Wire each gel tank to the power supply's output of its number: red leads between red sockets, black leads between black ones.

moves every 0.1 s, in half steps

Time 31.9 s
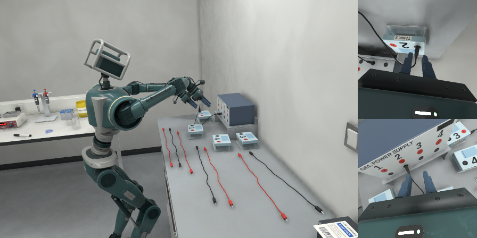C521 R538648699569572488483499401030e489597633 L515668765567574493515497599025e404626766

R509520386500520500500e525486419 L454396493521518541500e518410489
R510520382500522500500e521486419 L442408471524520545500e518410479
R508518383500522500500e518494418 L422434451526520546505e505426487
R508520383498522500500e514500417 L400468434524520545500e488446498
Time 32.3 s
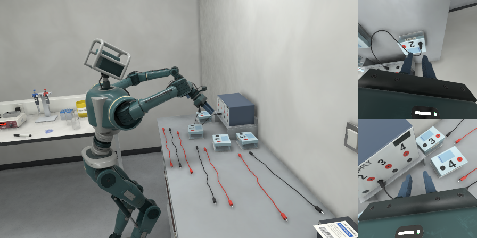C521 R540652677567571479470500405030e494595614 L505650762543590499529488595025e406608764

R508520383498520500500e509502418 L388494426524518545500e484458501
R508520383500520500500e505504418 L384504425524518545500e488464498
R508518394500520500500e500506425 L386514426524520547500e497472493
R507516410498518500500e497508438 L388528426524520547500e508482489
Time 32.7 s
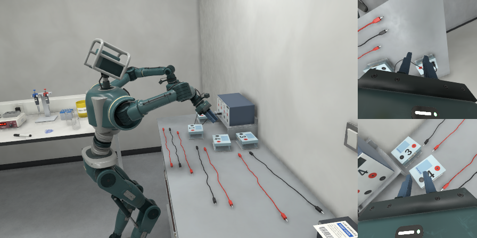C521 R542657648562571468454500411030e495595596 L477649744509598515549482585030e403600764

R505512440498512500500e498506459 L409548442522518543500e521496484
R503504474 L445568469520514536500e536514480
L476562489513510527500e534518482
R500500502 L492532499
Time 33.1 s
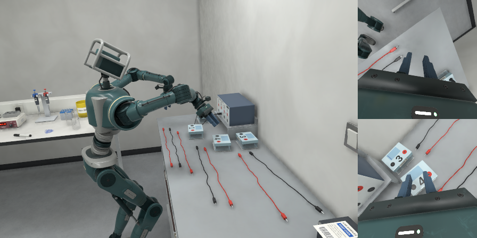C521 R542659640561571464449500414030e494596590 L464660737486594530562485577030e409601760

hold
L498500498
hold
B499498496
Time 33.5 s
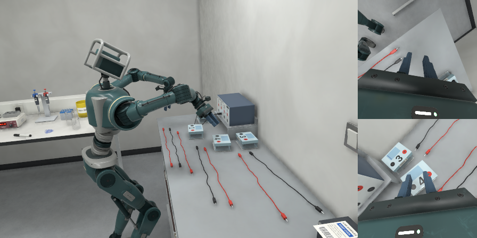C521 R542659640560571464449499414030e494596590 L464661736485594531563485576030e409602760

B498492483
B495484467
B492476453
L501498496 B490472444
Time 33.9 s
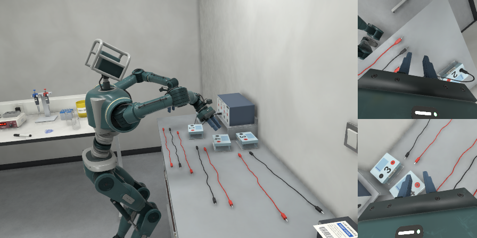C521 R542659619557571458441499419030e490596574 L473661722488594531570486570030e421602751

B490472442
B491475447
B494480458
B496487473
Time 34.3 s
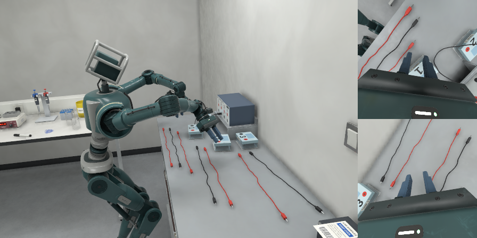C521 R538659581550571450429500429030e480596545 L486661694493594534580485558030e440602731

B498494488
B500495489
B500488476
B499480460
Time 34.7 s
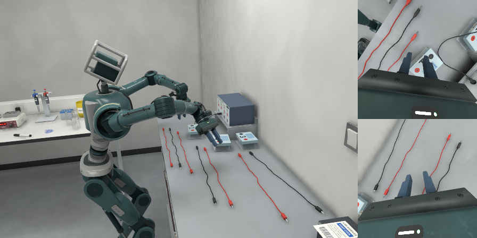C521 R536658570547571447426499433030e476596537 L490661686495594533583486554030e446602724

B498473448
B498471444
B498472446
B499476453
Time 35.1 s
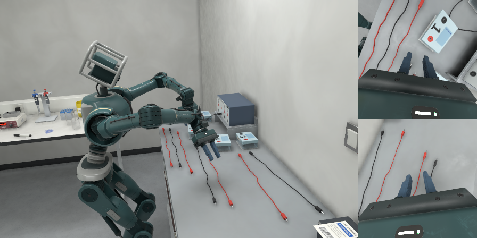C521 R527659533537571440415500447030e462596511 L501661655500594534591485539030e463602701

B499483466
B499492482
hold
hold
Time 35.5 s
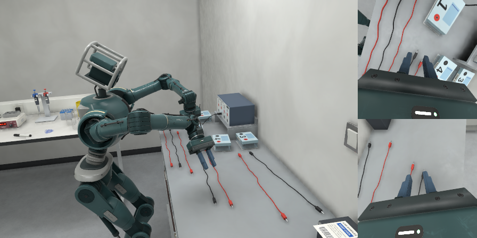C521 R521659519533571438412500452030e455596501 L504661642503594534593485533030e469602690

hold
hold
hold
hold
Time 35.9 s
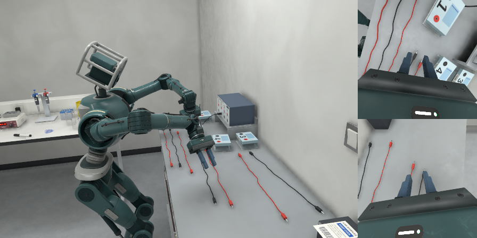C521 R521659520533571438412499452030e455596502 L504661643503594534593485533030e469602691

R501520494500514500500 L511478484511504506500e510482459
R503542486500530500500 L523466466524510515500e517462410
R504556480500538500500 L532498447533514518500e523476366
R503560482500540500500 L537542442539516522500e525522346
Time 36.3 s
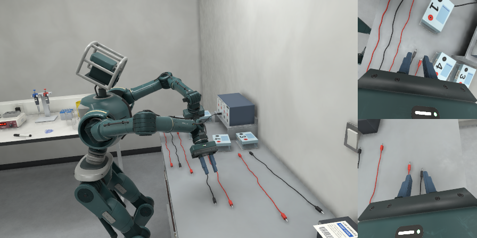C521 R522666517521571433405500470030e460601506 L508658636497588548596490525030e472597673

R503562486500538500500 L523582466541518522500e520562370
R498560489500532500500 L507606497537518521500e513580411
R497552493500518500500 L500598512524512513500e507570452
R501544496 L498574510509504504500e504548480
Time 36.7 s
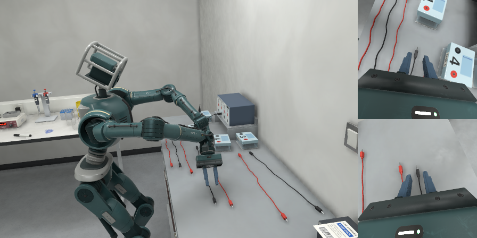C521 R522679514505571430400499492030e465609511 L511678632491571570599500513030e475612652

R501524496 L497540504
R500506500 L500512500
hold
L500500500
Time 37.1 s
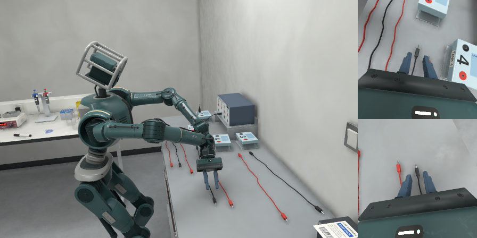C521 R522682514505571429400500492030e466611512 L511683633491571570599500513030e476615651

R500500500
hold
hold
L500500502
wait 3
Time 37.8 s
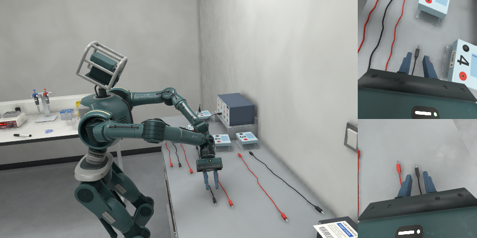C521 R522682514505571430400500492030e466611512 L510683633491571570599500513030e476615651

R502510490500498498492 L498508510500502500492
R504518478 L498516520500504502500
R505526472 L499524526500504502500
R505528474498498500500 L497530526500504500500
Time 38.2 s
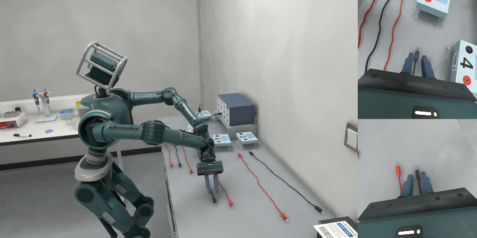C521 R523686510506571430400500491022e465613510 L510686637492571570599500510022e476616654

R503526482e496528489 L497528518
R501522492e498530491 L499522508500502500500
R501520496e500518498 L500518502
R500516500 L500516500
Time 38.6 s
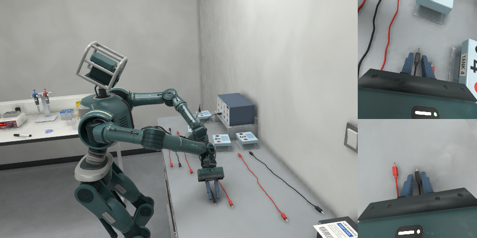C521 R523691507507570429400500491022e465618509 L510691639494571570600500509022e476618656

hold
R500504500
R500504500502500500500
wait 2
L500504500
R500502500500500500478 L500502500500500500478
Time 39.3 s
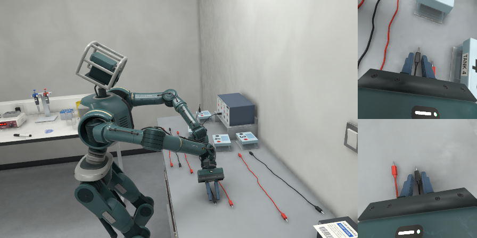C521 R523692508507570429400501491022e465618509 L510692639494571571600500509022e476619656

hold
hold
hold
hold
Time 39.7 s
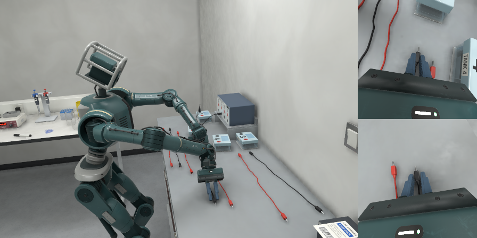C521 R522692508507570429400500491013e465618509 L510692639494570571600500509011e476619656

hold
R504496503 L502496498
R501468514502500498500 L505466487500502500500
R499432524507504495500 L505430474500508500500
